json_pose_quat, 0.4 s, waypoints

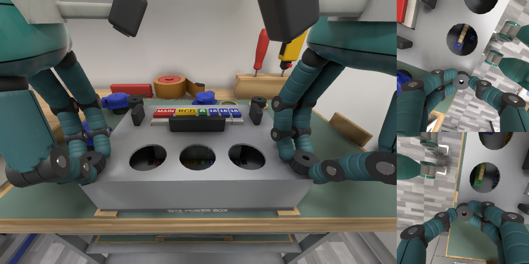R 300 -112 105, 0 0 -100, 98 22 0, 14, tips 0 -16 145, 12 15 146, -12 15 147. L 298 112 104, 0 0 -100, -93 -35 0, 14, tips 0 16 145, 12 -16 146, -12 -15 146. Base. Head 0 37. Camera 194 0 216, 80 0 -60, 0 -100 0
{"right": {"position": [0.300, -0.112, 0.105], "rotation": [0.000, 0.626, 0.780, 0.000], "gripper": 0.014, "thumb": [0.000, -0.016, 0.145], "index": [0.012, 0.015, 0.146], "middle": [-0.012, 0.015, 0.147]}, "left": {"position": [0.298, 0.112, 0.104], "rotation": [0.000, 0.823, -0.568, 0.000], "gripper": 0.014, "thumb": [0.000, 0.016, 0.145], "index": [0.012, -0.016, 0.146], "middle": [-0.012, -0.015, 0.146]}, "base": [0.000, 0.000, 0.000], "head": [-0.002, 0.648]}

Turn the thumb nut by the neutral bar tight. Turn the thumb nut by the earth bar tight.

{"right": {"position": [0.300, -0.111, 0.105], "rotation": [0.000, 0.914, 0.405, 0.001], "gripper": 0.000, "thumb": [0.000, -0.009, 0.143], "index": [0.012, 0.011, 0.145], "middle": [-0.012, 0.009, 0.145]}, "left": {"position": [0.299, 0.114, 0.104], "rotation": [0.000, 0.470, -0.883, 0.000], "gripper": 0.000, "thumb": [0.000, 0.004, 0.141], "index": [0.012, -0.010, 0.144], "middle": [-0.012, -0.006, 0.143]}, "head": [-0.002, 0.646]}
